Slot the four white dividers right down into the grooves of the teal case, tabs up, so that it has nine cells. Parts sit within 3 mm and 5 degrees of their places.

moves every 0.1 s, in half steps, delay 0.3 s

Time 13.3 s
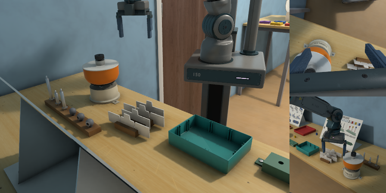C525 R487546488500600501593500463110e558452525

hold
R499502486500494500500
R494504462498484500490
R490506437498474500500
R489506423500466500482
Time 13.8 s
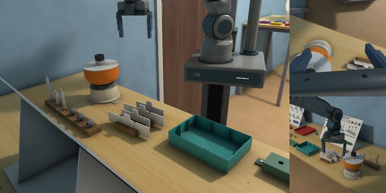C525 R487546488500600501593500463110e558452525

R488506417500462500500
R488508413500462500486
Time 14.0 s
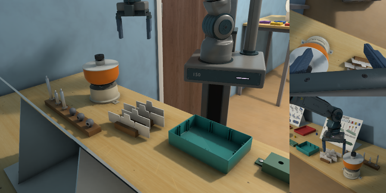C525 R486546483500600500595500470100e557453524

R488508413498464500500
R488508413500462500486
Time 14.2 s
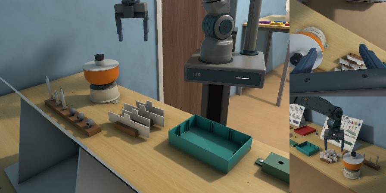C525 R485547475500600500598500482087e553454521

R488506415500462502500
R488508415498462502487
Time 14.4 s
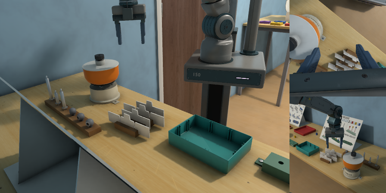C525 R484547466500600500600500495073e548456518

R488508415498462500500
R486508415500462500486
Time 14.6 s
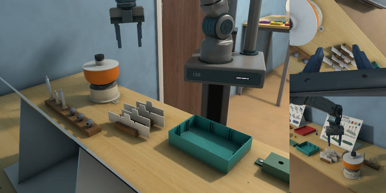C525 R482548457500600501600500509059e544458514

R486508413500462500500
R488508415500464500489
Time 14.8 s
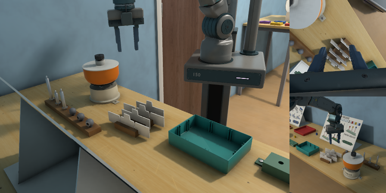C525 R481549448500600500598500522046e540461510

R488510417498464500500
R488514415498462502500
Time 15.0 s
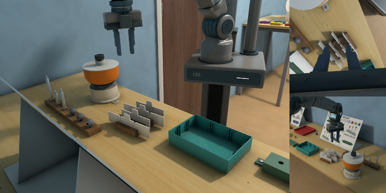C525 R480550440500600500594500535032e535465505

R488520417500462502500
R488528419500462500500
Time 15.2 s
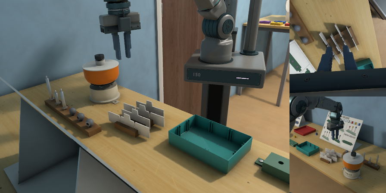C525 R479550431501600501588499547021e531470500

R490538433500466500500
R492546455498470500500
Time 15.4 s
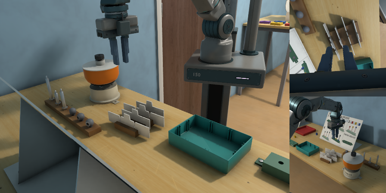C525 R477552422500600500581500559021e528475494

R498536476498480502500
R499518492
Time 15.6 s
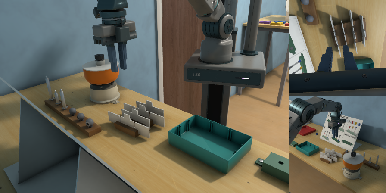C525 R476555414500600501573499569021e525481488

R500504498500498500500
R500500500
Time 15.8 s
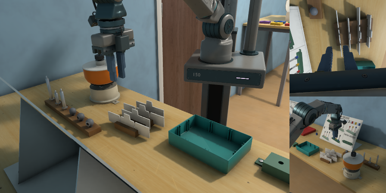C525 R476560410500600500565499576021e522486484

hold
hold
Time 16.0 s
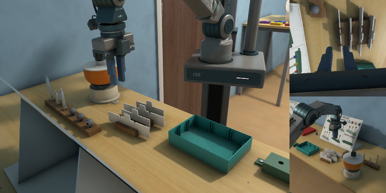C525 R476561410500600500564500577021e522487483

hold
R502518500
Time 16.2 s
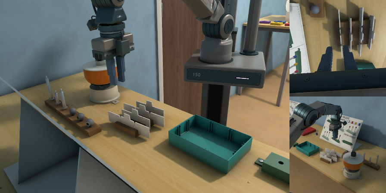C525 R475561409500600500564500577021e522488483

R506538499
R512562499
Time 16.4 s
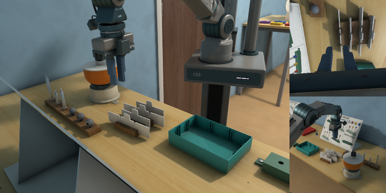C525 R476561409500600500564500577021e522488483

R516576498
R516590498e487520493
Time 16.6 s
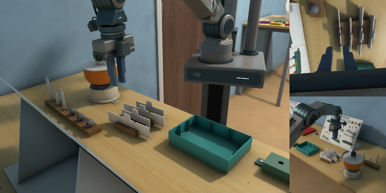C525 R476563409500600500564500577021e522488483

R514594499e485526491
R508586499e485528489
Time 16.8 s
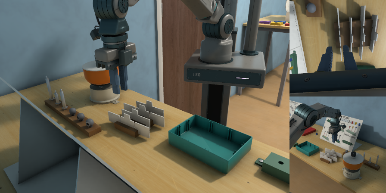C525 R477570409500600500564500577021e521489482

R504568500
R502546500
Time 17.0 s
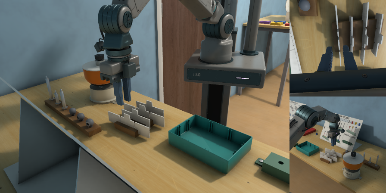C525 R479579409500600500564500577021e520491481

R500530500
R500514500
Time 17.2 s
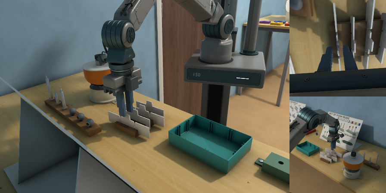C525 R480588409500600500564500577021e519494480

hold
hold
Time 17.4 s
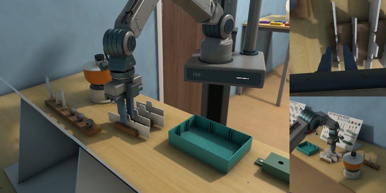C525 R480592409500600500564500577021e518496479

R500498500500502500495
hold
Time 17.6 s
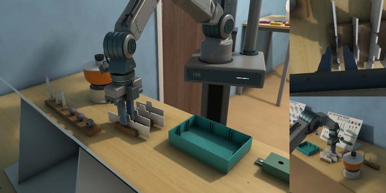C525 R480593409500600500564500577021e517497479

hold
hold
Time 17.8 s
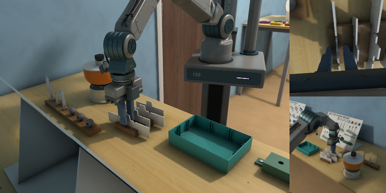C525 R480593409500600500564500577021e517496479

R500500500500500500484
hold
hold
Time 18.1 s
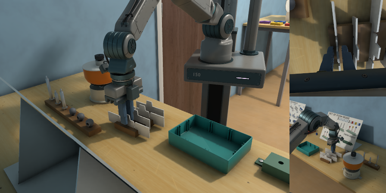C525 R480593409500600500564500577016e517496479

hold
R500476500
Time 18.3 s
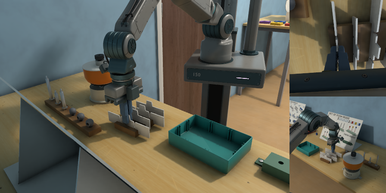C525 R480593409500600500564500577002e517496479

R500450500
R502418500
R512406497
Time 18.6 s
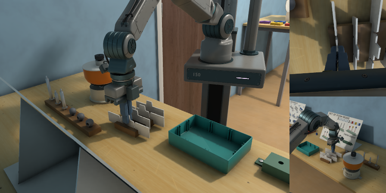C525 R480593409500600500564500577002e517496479

R538418478500502500500
R569446461500504500500
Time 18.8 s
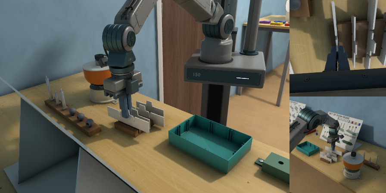C525 R480587409500600500564500577002e518494480

R592476449502506502500
R598490449502506504500
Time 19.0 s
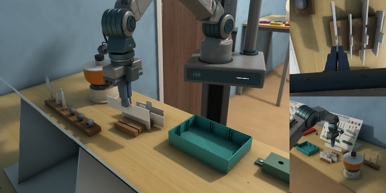C525 R481577408500600500565500576002e520490481

R599498446504506504500
R599500446
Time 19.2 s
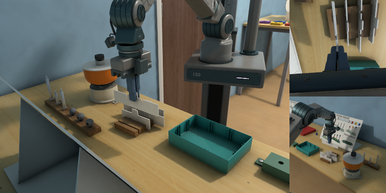C525 R489572404500600500566500575002e524487480

R601502446504504502500
R599500446502506504500
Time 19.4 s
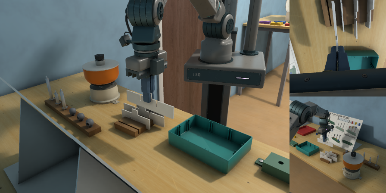C525 R499572399498600501568500574002e529486477

R599502446502506504500
R594504449502506504500
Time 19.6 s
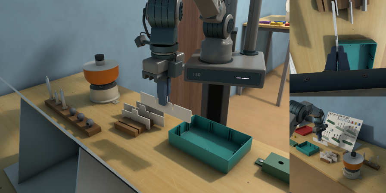C525 R509572393498600503568500573002e534486473

R574516459504504502500
R552522473504504502500
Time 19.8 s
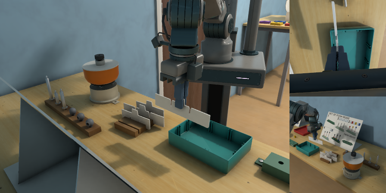C525 R520572388496600504570500571002e539487469

R523518486502502502500
R508506495
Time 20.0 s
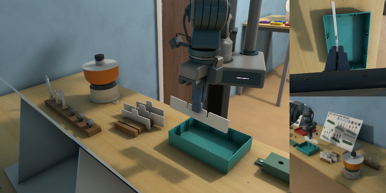C525 R529572383495600505572500570002e544488464

hold
hold
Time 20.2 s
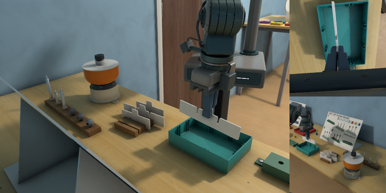C525 R534575380495600507572499569002e547491461

R494506505
R489514507
R486522505
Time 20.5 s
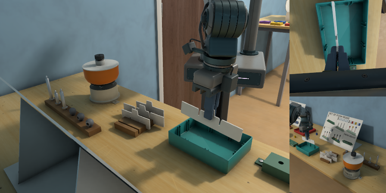C525 R534575380494600506572500569002e548492460

R492526503
R496528502
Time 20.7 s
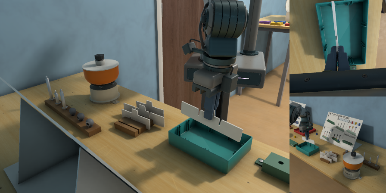C525 R534576380494600506572500569002e548492460

R500528500
R502524498
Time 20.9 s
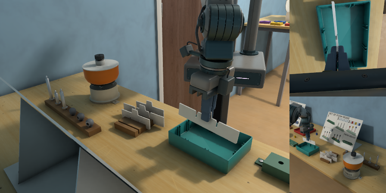C525 R532578381494600506572500569002e547492460

R506520495
R504518496498500498500
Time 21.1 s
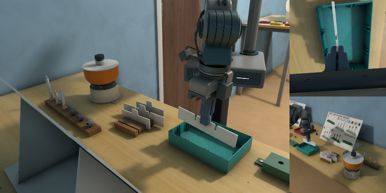C525 R532581381494600506572500569002e547493460

R500520498496500496500
R498530502491500493500
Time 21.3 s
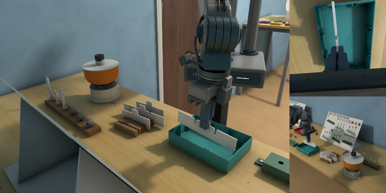C525 R532583381494600507572500569002e547494459

R498538504489500491500e469504513
R496536502491500493500e475508508
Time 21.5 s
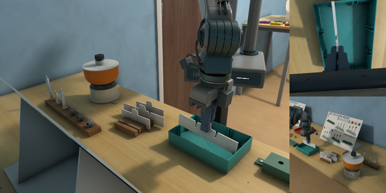C525 R532585380494600506572500569002e546495458

R496528500e486510499
R500516500
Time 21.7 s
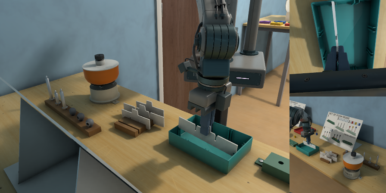C525 R532588381497600504572500569002e545495459

hold
hold
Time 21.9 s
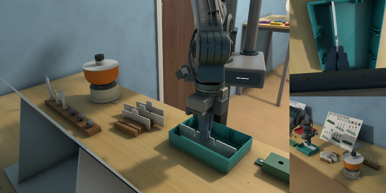C525 R532592381500600500572500569002e542496460

R500502500502500500519
hold
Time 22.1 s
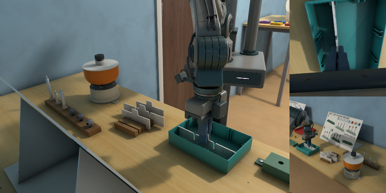C525 R532594381500600500572500569002e541497460

R500502500500500500500
R500500502
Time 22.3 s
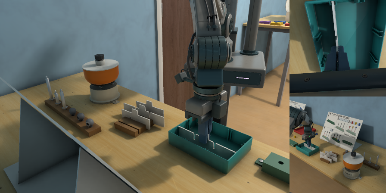C525 R532594381500600500572500569002e542496460

R500496502
R500474500
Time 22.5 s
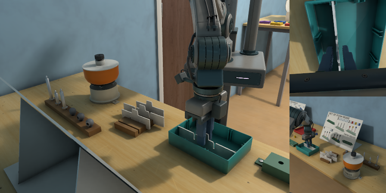C525 R532594381500600500572500569021e542497459

R498446500
R489416511500498500500
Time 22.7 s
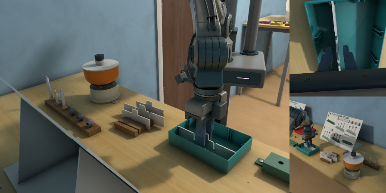C525 R532594381500600500572500569021e542497459

R476406526500496500500
R453426551500494500500
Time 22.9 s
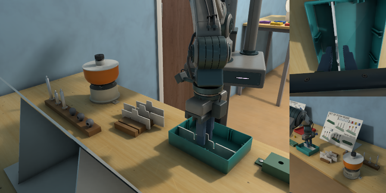C525 R532593381500600500572500569021e542496460

R432458571500494500500
R418486584502494500500
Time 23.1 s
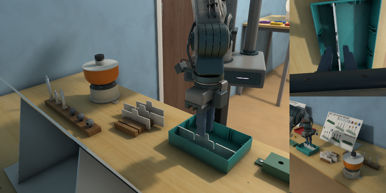C525 R531585382500600500572500569021e542492462

R416494586
R416500586500494500500
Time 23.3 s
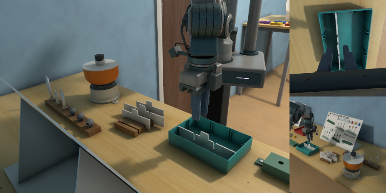C525 R527576386499600499571501571021e541487468

R416500586500494500500
R416502588500494500500
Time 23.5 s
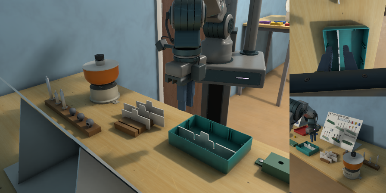C525 R519574394500600500569501572021e538482474

R420504584500496500500
R434512569500496500500
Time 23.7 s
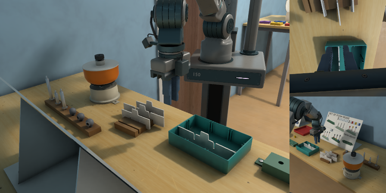C525 R512574401500600500568500573021e534479480

R452518549502496500500
R476516526
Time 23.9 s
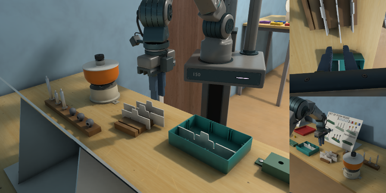C525 R502574412500600500566500575021e531477486

hold
hold
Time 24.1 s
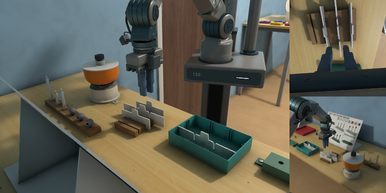C525 R494575419500600499565501576021e528476490

hold
R500514500
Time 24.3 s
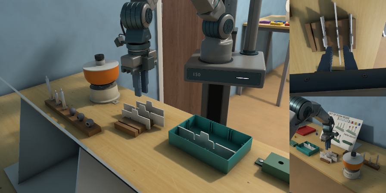C525 R491577423500600500564500577021e527477492

R500530500
R502546498
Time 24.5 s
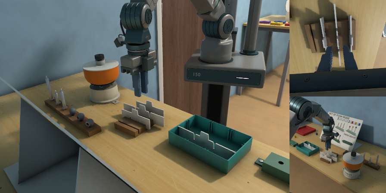C525 R491577423500600500564500577021e527477492

R502554498
R502554500
